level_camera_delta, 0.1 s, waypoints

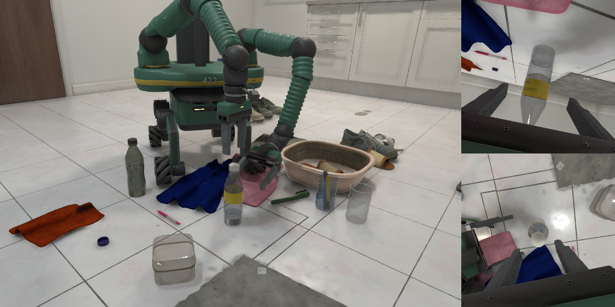R 16 332 899, 0 100 1, -63 0 -78, 62. L 66 469 951, -55 42 -72, 80 0 -61, 110. Base. Camera 600, 1 36 93, 100 -2 0

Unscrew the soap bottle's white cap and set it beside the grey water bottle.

R503503500499505501497 L497508499500503500500
